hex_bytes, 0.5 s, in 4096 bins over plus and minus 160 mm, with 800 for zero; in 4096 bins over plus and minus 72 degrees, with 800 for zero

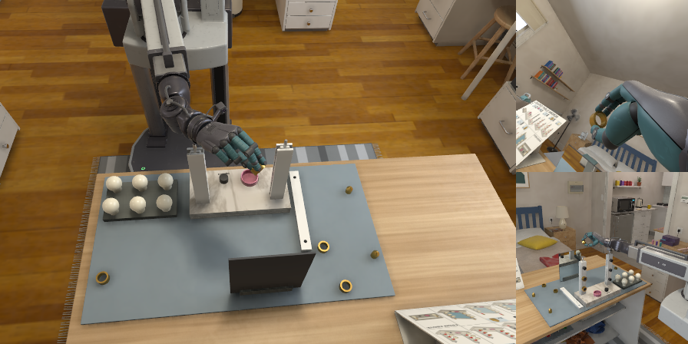R 24 609 431, 70 45 -56, 27 -89 -37, 24, tips 15 27 121, 24 66 122, 6 66 123, -8 29 64, -17 31 57. Base. Camera 973, 4 83 56, 100 -5 0

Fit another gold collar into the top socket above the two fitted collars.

B3C8847DE5BA955A56E6D7FF7DA80D80080080080280C800800800800800800800800800800
